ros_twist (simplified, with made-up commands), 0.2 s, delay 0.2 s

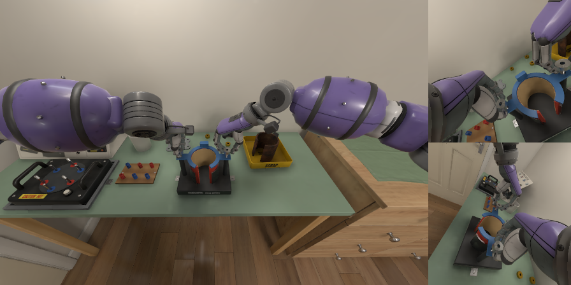R 515 -44 967, 0 0 -100, 31 95 0, 18, tips 15 30 124, 24 63 125, 6 62 125, -10 43 56. L 514 117 966, 0 0 -100, -100 0 0, 20, tips 15 -28 124, 24 -62 126, 6 -63 125, -10 -42 59. Base. Head 0 42. Camera 175 0 1303, 74 0 -67, 0 -100 0

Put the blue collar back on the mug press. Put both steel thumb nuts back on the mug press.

right_twist: {linear: {x: 0.000, y: -0.003, z: -0.025}, angular: {x: 0.00, y: 0.00, z: 0.00}}
right_gripper: {position: 0.003}
right_thumb: {thumb_x: 0.000, thumb_y: -0.006, thumb_z: 0.005}
right_index: {index_x: 0.000, index_y: 0.005, index_z: 0.005}
right_middle: {middle_x: 0.000, middle_y: 0.000, middle_z: 0.000}
right_ring: {ring_x: 0.000, ring_y: 0.000, ring_z: 0.000}
left_twist: {linear: {x: 0.003, y: -0.001, z: -0.023}, angular: {x: 0.00, y: 0.00, z: 0.00}}
left_gripper: {position: 0.004}
left_thumb: {thumb_x: 0.002, thumb_y: -0.031, thumb_z: -0.006}
left_index: {index_x: -0.002, index_y: 0.013, index_z: -0.001}
left_middle: {middle_x: 0.000, middle_y: 0.016, middle_z: -0.001}
left_ring: {ring_x: 0.000, ring_y: 0.000, ring_z: 0.000}
cmd_vel: {linear: {x: 0.000, y: 0.000}, angular: {z: 0.00}}
head: {pan: 0.00, tilt: 0.00}
